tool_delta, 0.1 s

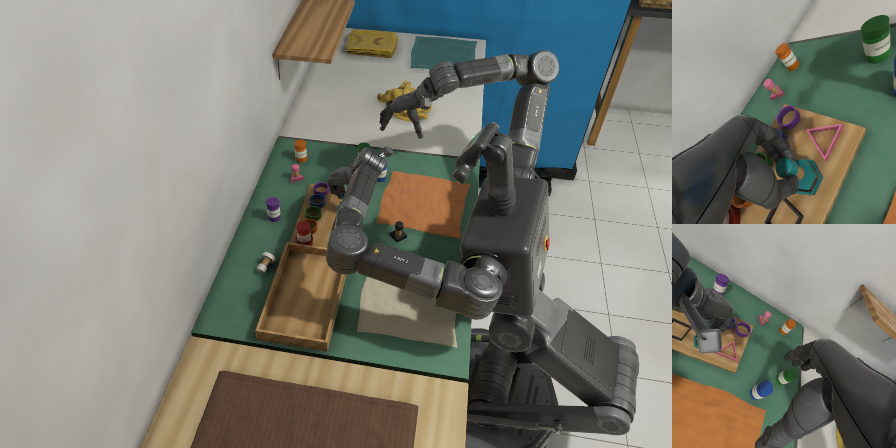R 186 1078 1467, 0 100 0, -92 0 39, 96, tips 15 -12 123, 21 106 124, 4 106 125, -13 107 122, -28 104 102. L 18 1250 1364, 1 100 0, 73 0 -68, 18, tips 15 -29 124, 24 -62 125, 6 -63 125, -10 -43 56, -22 -41 51. Base. Camera 1327, -1 71 71, 100 1 0

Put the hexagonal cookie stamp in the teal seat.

R500500500500500500500 L500499504501499499485t501485495i499507498m500508497r499500500l500500500
